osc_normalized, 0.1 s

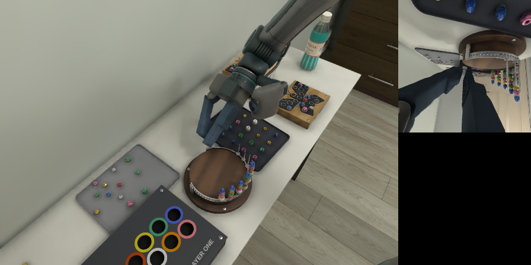R 537 -201 79, 22 83 -50, -93 33 14, 7. Base. Camera 410 145 565, 25 -58 -78, -92 -39 0

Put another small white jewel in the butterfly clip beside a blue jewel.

[-0.072, -0.118, -0.002, 0.001, -0.002, -0.038, 0.82, 0.000, 0.000, 0.000]
